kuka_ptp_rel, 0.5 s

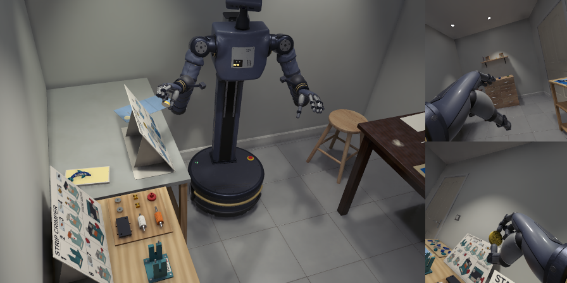R joints 21 22 10 124 -25 -58 42, 573 -447 377, 80 -41 -44, 25 -43 87, 19, tips 17 23 107, 17 69 108, 6 45 65, -10 42 58, -22 41 52. L joints 18 23 -14 132 -5 -61 53, 576 193 295, 76 -25 -60, -65 -32 -69, 96, tips 15 12 123, 21 -106 124, 4 -106 125, -13 -107 122, -28 -104 102. Torso joints 699. Base. Camera 1936 -535 1257, -77 17 -62, 18 98 5

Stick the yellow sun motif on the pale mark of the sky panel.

R: GRIP(4.0)
SET_base({forward -67.0, left 0.1, turn_left -0.26})
